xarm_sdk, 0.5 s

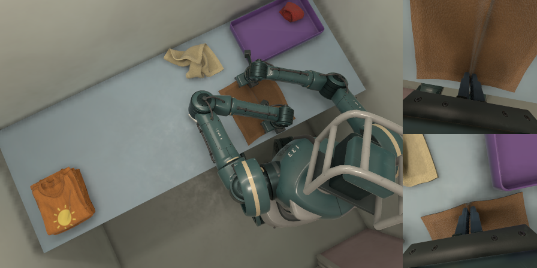R 472 61 820, 18 6 -98, 22 -98 -2, 5. L 247 8 820, 0 1 -100, 19 -98 -1, 5. Base. Camera 129 351 2061, 13 -4 -99, -25 -97 0
right.set_servo_cartesian([472.4, 61.2, 819.6, -179.1, -10.7, 12.4])
right.set_gripper_position(41)
left.set_servo_cartesian([247.3, 8.3, 819.6, -179.5, 0.0, 11.0])
left.set_gripper_position(38)
base.move(0.0, 0.0, 0.0)

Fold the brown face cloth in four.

right.set_servo_cartesian([471.0, 65.0, 889.6, -178.8, -10.3, 12.6])
right.set_gripper_position(36)
left.set_servo_cartesian([246.8, 13.3, 890.0, -178.5, 0.0, 11.0])
left.set_gripper_position(37)
base.move(0.1, 0.0, 0.0)
